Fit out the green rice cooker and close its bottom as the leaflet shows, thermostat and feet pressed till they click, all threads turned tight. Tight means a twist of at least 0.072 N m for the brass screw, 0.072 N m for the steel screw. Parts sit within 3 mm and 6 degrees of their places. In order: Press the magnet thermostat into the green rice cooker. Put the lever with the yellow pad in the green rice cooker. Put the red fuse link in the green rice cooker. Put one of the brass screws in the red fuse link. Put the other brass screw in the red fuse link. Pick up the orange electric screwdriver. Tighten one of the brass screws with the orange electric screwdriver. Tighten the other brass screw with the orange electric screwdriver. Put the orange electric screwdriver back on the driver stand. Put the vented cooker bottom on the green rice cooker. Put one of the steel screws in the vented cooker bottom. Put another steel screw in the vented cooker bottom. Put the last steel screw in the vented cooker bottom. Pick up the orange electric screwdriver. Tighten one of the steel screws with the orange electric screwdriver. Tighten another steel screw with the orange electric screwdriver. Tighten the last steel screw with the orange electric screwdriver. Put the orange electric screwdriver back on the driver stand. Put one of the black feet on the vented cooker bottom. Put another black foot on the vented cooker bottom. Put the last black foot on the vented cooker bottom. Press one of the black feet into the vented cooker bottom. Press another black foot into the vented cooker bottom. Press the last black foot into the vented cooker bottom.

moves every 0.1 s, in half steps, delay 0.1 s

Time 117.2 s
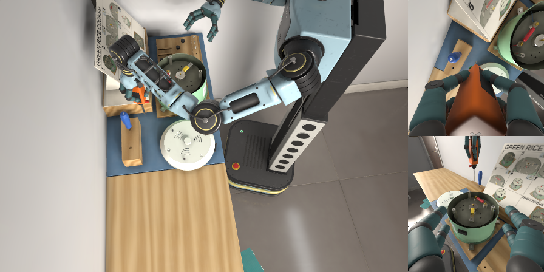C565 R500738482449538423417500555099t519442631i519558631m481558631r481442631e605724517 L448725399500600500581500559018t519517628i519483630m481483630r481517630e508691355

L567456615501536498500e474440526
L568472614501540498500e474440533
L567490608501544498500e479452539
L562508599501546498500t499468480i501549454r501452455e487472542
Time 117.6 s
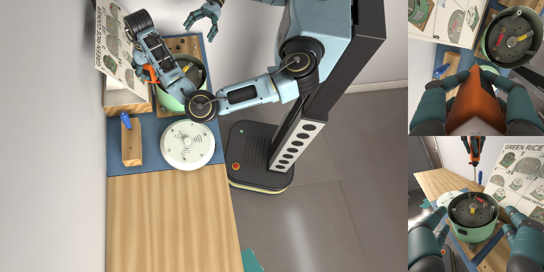C565 R500738482449538423417500555099t519442631i519558631m481558631r481442631e605724517 L458718417500600500591500542018t519517628i519483630m481483630r481517630e504683359

L554522586501544498500
L545524567501538498500
L534520549501528498500
L522512528501518498500
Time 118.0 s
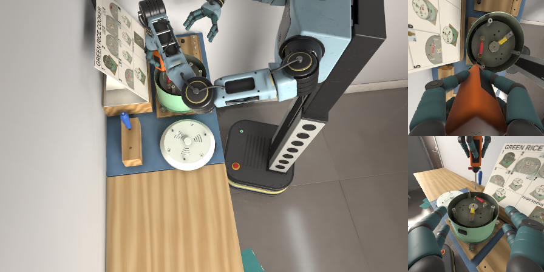C565 R500738482449538423417500555099t519442631i519558631m481558631r481442631e605724517 L466721431501600499598500520018t520517628i519483630m481483630r481517630e502680365

hold
hold
hold
hold
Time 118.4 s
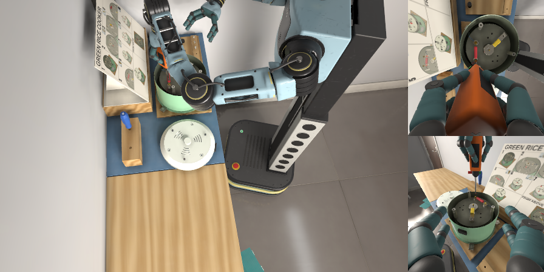C565 R500738482449538423417500555099t519442631i519558631m481558631r481442631e605724517 L469722435501600500599499512018t520517628i519483630m481483630r481517630e502681367

hold
hold
hold
L501498496
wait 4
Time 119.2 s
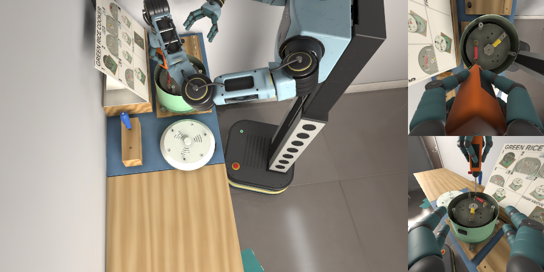C565 R500738482449538423417500555099t519442631i519558631m481558631r481442631e605724517 L469723435501600500599499512018t520517628i519483630m481483630r481517630e502681367

Lt498468480i501549453m501548455r501452454
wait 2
L502504497
L502512497
L502516497
L501516498
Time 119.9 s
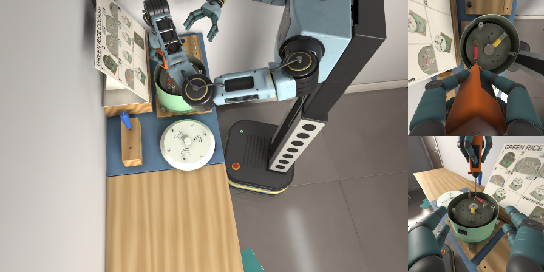C565 R500738482449538423417500555099t519442631i519558631m481558631r481442631e605724517 L469723435501600500599499512018t519517629i519483630m481483630r481517630e502681367

L501512498
L501510498
hold
Li501549453m501548455r501452454
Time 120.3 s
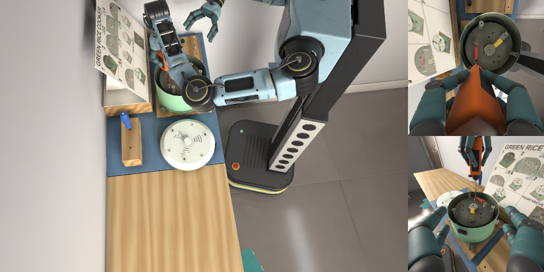C565 R500738482449538423417500555099t519442631i519558631m481558631r481442631e605724517 L469726435501600500599499512018t519517629i519483630m481483630r481517630e502682367

Lt499468481i501549453m501548455r501452454
Li501549453m501548455r501452454
Li501549453m501548455r501452454
Li501549453m501548455r501452454
Li501549453m501548455r501452454
L502500497i501549453m501548455r501452454
L502504497i501549453m501548455r501452454
L502508497i501549453m501548455r501452454
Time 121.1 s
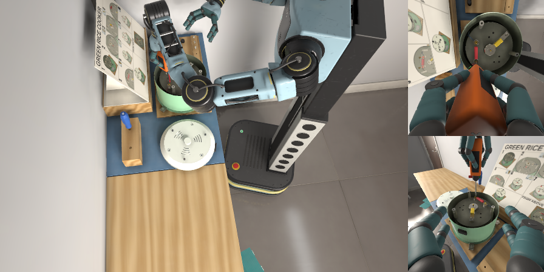C565 R500738482449538423417500555099t519442631i519558631m481558631r481442631e605724517 L468727435501600500599499512018t519517629i519483630m481483630r481517630e502683367

L503512500i501549453m501548455r501452454
Li501549453m501548455r501452454
L501510498i501549453m501548455r501452454
L501508498i501549453m501548455r501452454
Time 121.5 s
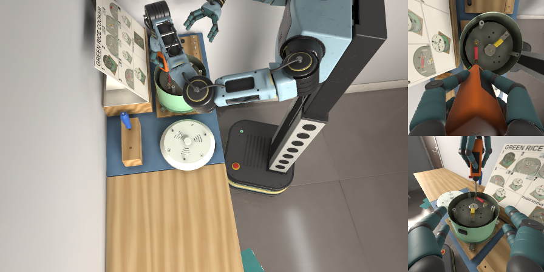C565 R500737482448538423417500555099t519442631i519558631m481558631r481442631e605724517 L469727435501600500599499512018t519517629i519483630m481483630r481517630e503683367

Li501549453m502548455r501452454
Li501549453m502548455r501452454
Li501549453m502548455r502452454
Li501549453m502548455r502452454
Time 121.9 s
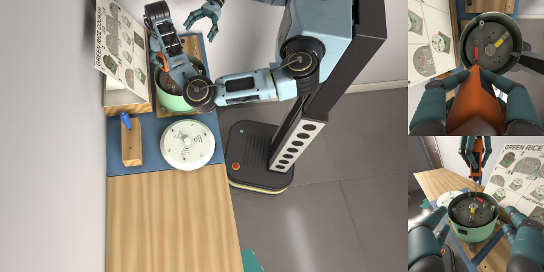C565 R500738482449538423417500555099t519442631i519558631m481558631r481442631e604724517 L468727435501600500599499512018t519517629i519483630m481483630r481517630e503683367

L502506497i502549453m502548455r502452454
Li502549453m502548455r502452454
Li502549453m502548455r502452454
Lt498469481i502549453m502548455r502452454
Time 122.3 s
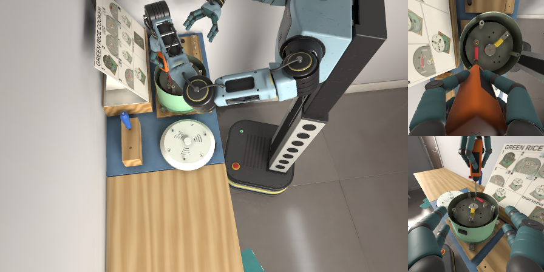C565 R500738482449538423417500555099t519442631i519558631m481558631r481442631e604724517 L469727434501600500599499512018t519517629i519483630m481483630r481517630e503683367

L501508498i502549453m502548455r502452454
Li502549453m502548455r502452454
Li502548453m502548455r502452454
Li502548453m502548455r502452454
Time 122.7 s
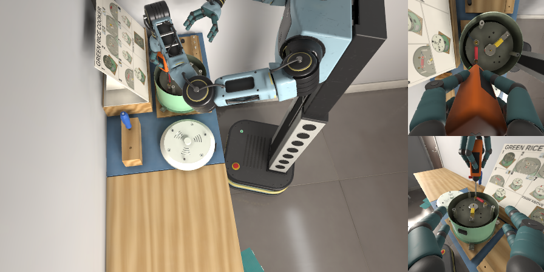C565 R500738482449538423417500555099t519442631i519558631m481558631r481442631e604724517 L468727434501600500599499512018t519517629i519483630m481483630r481517630e503683367

L504506498i502548453m502548455r502452454
Li502548453m502548455r502452454
Li502548453m502548455r502452454
L501506498502502501500i502548453m502548455r502452454
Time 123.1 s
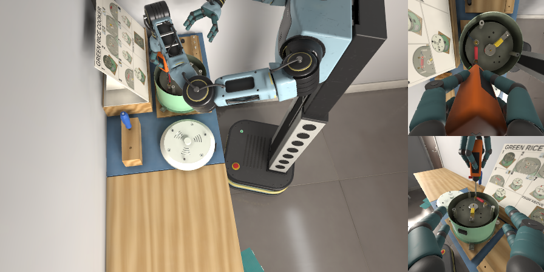C565 R500738482449538423417500555099t519442631i519558631m481558631r481442631e604724517 L469728434501600500599499512018t519517629i519483630m481483630r481517630e503683367

Li502548453m502548455r502452454
Li502548453m502548455r502452454
L501506498500500500500i502548453m502548455r502452454
Li502548453m502548455r502452454
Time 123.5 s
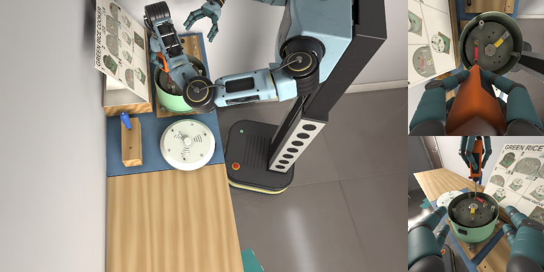C565 R500737482449538423417500555099t519442631i519558631m481558631r481442631e604724517 L469728434501600500599499512018t519517629i519483630m481483630r481517630e503683367

Li502548453m502548455r502452454
Li502548453m502548455r502452454
L502508497i502548453m502548455r502452454
Li502548453m502548455r502452454
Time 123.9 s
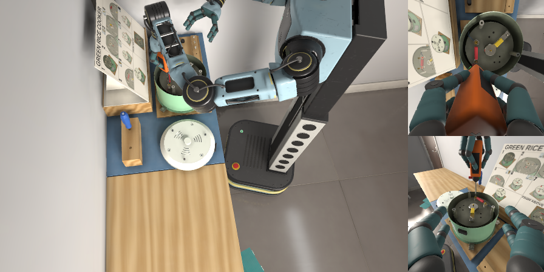C565 R500738482449538423417500555099t519442631i519558631m481558631r481442631e604724517 L468728435501600500599499512018t519517629i519483630m481483630r481517630e503683367

L502506497i502548453m502548455r502452454
Li502548453m502548455r502452454
L501506498t499469482i502548453m502548455r502452454
Li502548453m502548455r502452454
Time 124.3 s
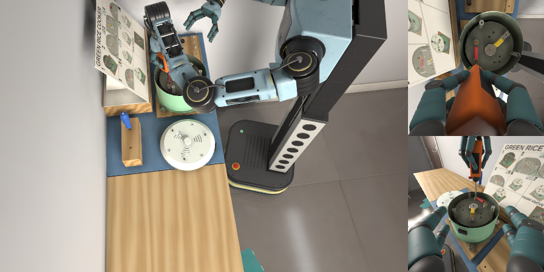C565 R500738482449538423417500555099t519442631i519558631m481558631r481442631e604724517 L469728434501600500599499512018t519517629i519483630m481483630r481517630e503683367

L503508500i502548453m502548455r502452454
Li502548453m502548455r502452454
Li502548453m502548455r502452454
L501506498i502548453m502548455r502452454
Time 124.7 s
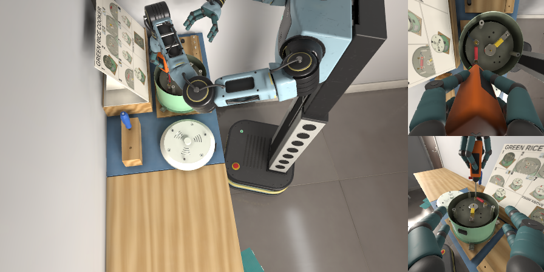C565 R500738482449538423417500555099t519442631i519558631m481558631r481442631e604724517 L469728435501600500599499512018t519517629i519483630m481483630r481517630e503683367

Li502548453m502548455r502452454
Li502548453m502548455r502452454
L502508497i502548453m502548455r502452454
Li502548453m502548455r502452454
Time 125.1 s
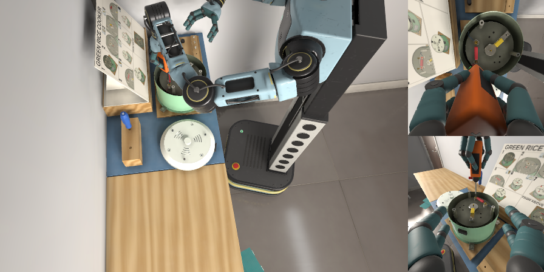C565 R500738482449538423417500555099t519442631i519558631m481558631r481442631e604724517 L468728435501600500599499512018t519517629i519483630m481483630r481517630e503683367

Li502548453m502548455r502452454
L501506498500502500500t498469482i502548453m502548455r502452454
Li502548452m502548455r502452453
Li502548452m502548455r502452453
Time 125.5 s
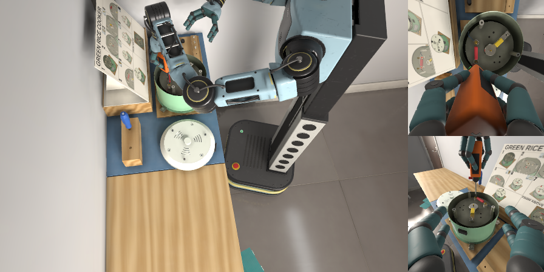C565 R500738482449538423417500555099t519442631i519558631m481558631r481442631e604724517 L469728434501600500599499512018t519517629i519483630m481483630r481517630e503683367

L501508498i502548452m502548455r502452453
Li502548452m502548455r502452453
Li502548452m502548455r502452453
Li502548452m502548456r502452454
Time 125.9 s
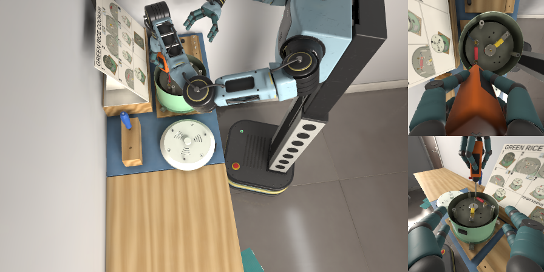C565 R500738482449538423417500555099t519442631i519558631m481558631r481442631e604724517 L469728435501600500599499512018t519517629i519483630m481484629r481517630e503683367

Li502548452m502547456r502452453
L501506496i502548452m502547456r502451453
Li502548452m502547456r502452453
L502508497i502548452m502547456r502452454
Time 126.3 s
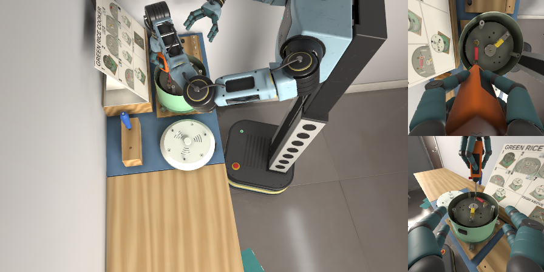C565 R500738482449538423417500555099t519442631i519558631m481558631r481442631e604724517 L469728435501600500599499513018t519517629i519483630m481484629r481517630e503683367

Li502548452m502547456r502452454
Li502548452m502547456r502452454
L502506497i502548452m502547456r502452454
Li502548452m502547456r502452454
L502508497i502548453m502548456r502452454
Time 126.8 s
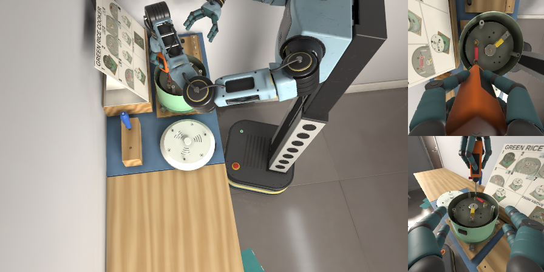C565 R500738482449538423417500555099t519442631i519558631m481558631r481442631e604724517 L469728435501600500599499512018t519517629i519483630m481484629r481517630e503683367

Li502548453m502548456r502452454
Li502548453m502548456r502452454
Li502548452m502548455r502452453
Li502548452m502548455r502452453
Li502548453m502547456r502452454
Li502548453m502547456r502452454
L501506498i502548453m502548456r502452454
L501494498i502548453m502548456r502452454
L500482503i502548452m502548456r502452453
L499470522i502548452m502548456r502452454
L496460546i502548452m502547456r502452453
L496460574500502503500t499466477i500548456r500452456
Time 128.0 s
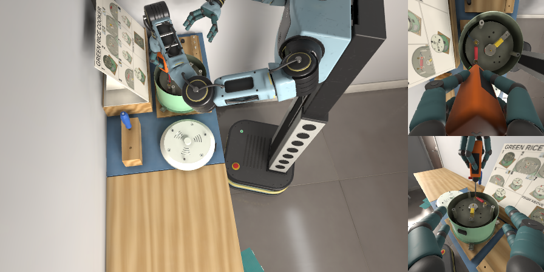C565 R500738482449538423417500555099t519442631i519558631m481558631r481442631e604724517 L468728435502600499599498512018t519517629i519483630m481484629r481517630e503683368

L496464591
L500490582
L496500564500500503500
L496502536
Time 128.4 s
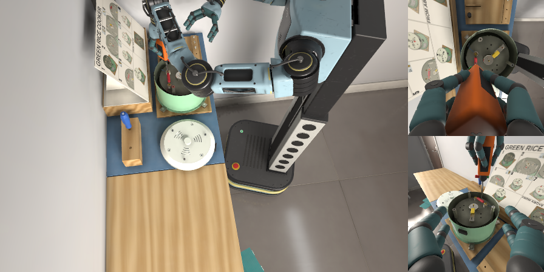C565 R500737482448538423417500556099t519442631i519558631m481558631r481442631e605724517 L467724447501600499599499511018t519517629i519483630m481483629r481517629e502680380

L497500515
L500498503
hold
hold
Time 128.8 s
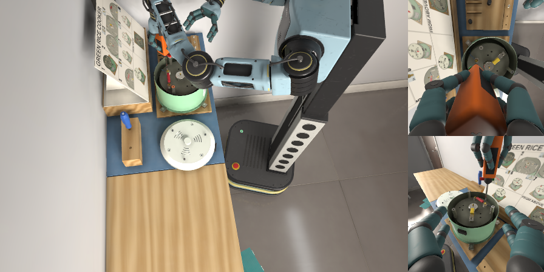C565 R500738482449538423417500555099t519442631i519558631m481558631r481442631e605724517 L466724452501600499599499512018t519517628i519483630m481483629r481517629e503679385

hold
hold
hold
hold
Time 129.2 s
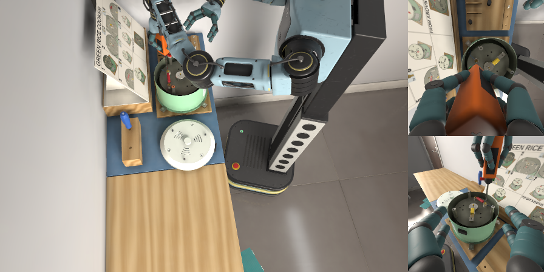C565 R500738482449538423417500555099t519442631i519558631m481558631r481442631e605724517 L466724452500600499599500512018t519517629i519483630m481483629r481517629e503679386

hold
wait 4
L504500498
L506506499
L506508499
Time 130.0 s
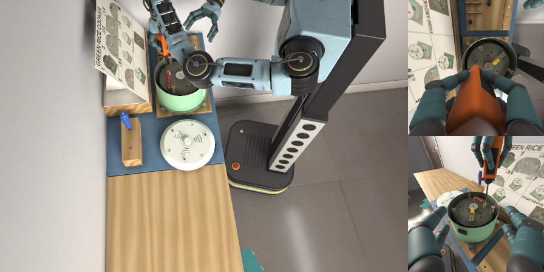C565 R500738482449538423417500555099t519442631i519558631m481558631r481442631e605724517 L466724452500600499599500512018t519517628i519483630m481483629r481517629e503679386

L503510500
hold
L502506497t499467479m500548456
hold
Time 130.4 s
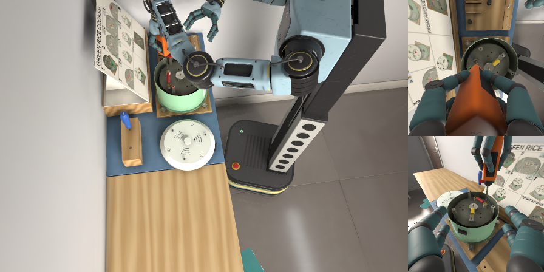C565 R500738482449538423417500555099t519442631i519558631m481558631r481442631e605724517 L466726452500600499599500511018t519517629i519483630m481483629r481517629e503680386

hold
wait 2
L501498498
L501502498
L504506498
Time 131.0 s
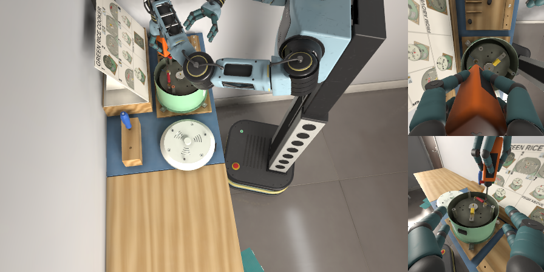C565 R500738482449538423417500555099t519442631i519558631m481558631r481442631e605724517 L466727452500600499599500512018t520517629i519483630m481484629r481517629e503680386

L504510498
L502512497
hold
L500510497
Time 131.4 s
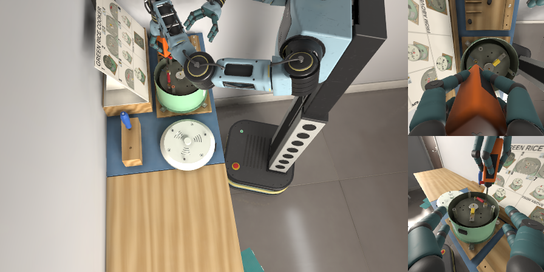C565 R500737482448538423417500555099t519442631i519558631m481558631r481442631e605724517 L467727452500600499599500511018t520517629i519483630m481484629r481517629e503680386

L500508497
hold
hold
L502506497
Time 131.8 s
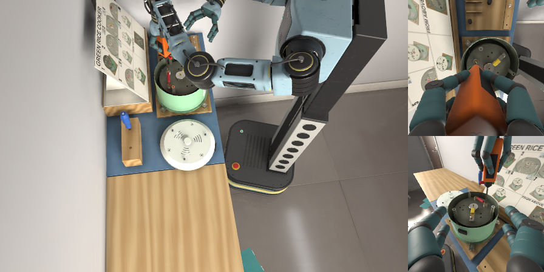C565 R500738482449538423417500555099t519442631i519558631m481558631r481442631e604724517 L467727452500600499599500512018t520517629i519483630m481484629r481517629e503680386

hold
hold
L502506497
hold
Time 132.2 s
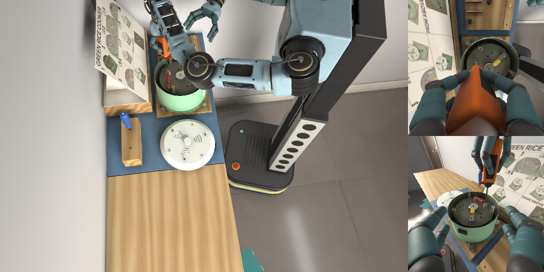C565 R500738482449538423417500555099t519442631i519558631m481558631r481442631e604724517 L467728452500600499599500512018t520517629i519483630m481484629r481517629e503680386

hold
hold
L501506498500502500500
hold
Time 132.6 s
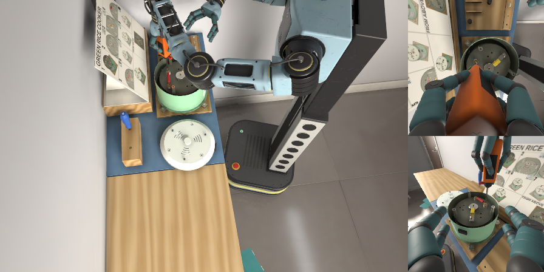C565 R500738482449538423417500555099t519442631i519558631m481558631r481442631e604724517 L467728452500600499599500511018t520517629i519483630m481484629r481517629e503681386

L501508498
hold
L501506496
hold
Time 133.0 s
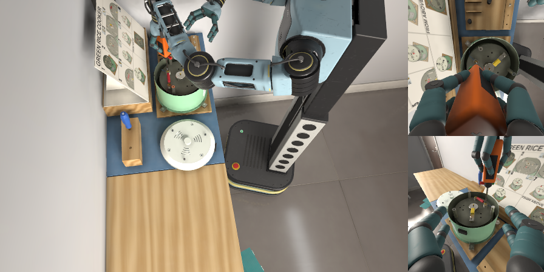C565 R500738482449538423417500555099t519442631i519558631m481558631r481442631e604724517 L467728452500600499599500511018t520517629i519483630m481484629r481517629e503680386

hold
hold
L502506497
hold
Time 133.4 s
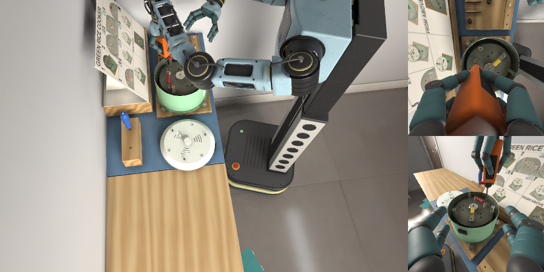C565 R500738482449538423417500555099t519442631i519558631m481558631r481442631e604724517 L467728452500600499599500511018t520517629i519483630m481484629r481517629e503681386

hold
L501508498i501548455m501548455
hold
hold
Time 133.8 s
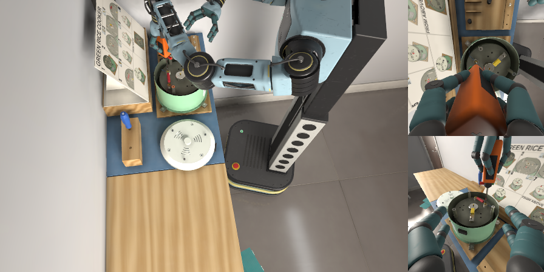C565 R500738482449538423417500555099t519442631i519558631m481558631r481442631e604724517 L467728452500600499599500511018t520517629i519483630m481484629r481517629e503681386

L501506496
hold
hold
hold
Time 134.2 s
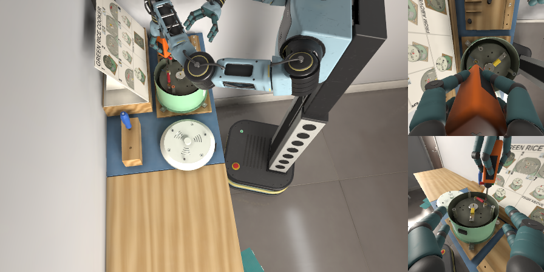C565 R500738482449538423417500555099t519442631i519558631m481558631r481442631e604724517 L467728452500600499599500511018t520517629i519483630m481484629r481517629e503681386

L502506497
hold
hold
L501508498
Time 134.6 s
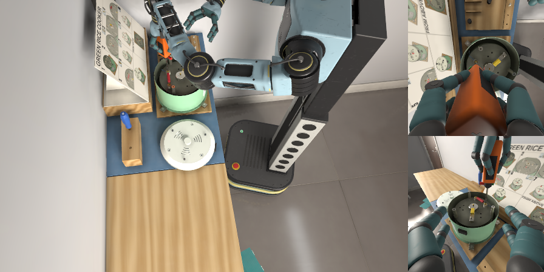C565 R500738482449538423417500555099t519442631i519558631m481558631r481442631e604724517 L467728452500600499599500511018t520517629i519483630m481484629r481517629e503681386

hold
hold
L501506496
hold
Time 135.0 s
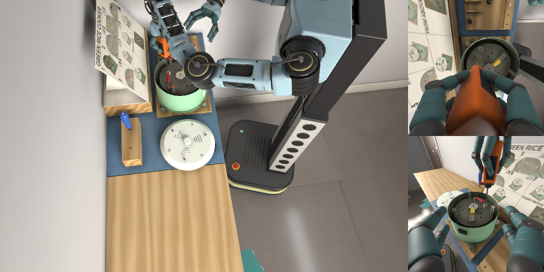C565 R500738482449538423417500555099t519442631i519558631m481558631r481442631e604724517 L467728452500600499599500511018t520517628i519483630m481484629r481517629e503681386

Li501548454m501547455r501452455
hold
hold
hold
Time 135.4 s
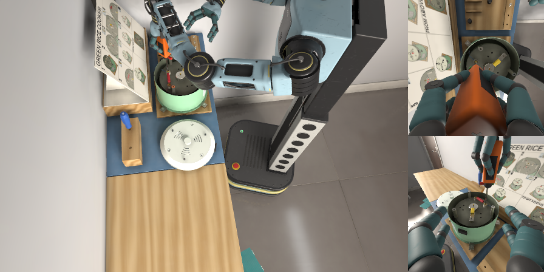C565 R500738482449538423417500555099t519442631i519558631m481558631r481442631e604724517 L467728452500600499599500511018t520517628i519483630m481484629r481517629e503681386

L500508497
hold
L500506497i501548454m501547456r501451454
L500506497500506500500
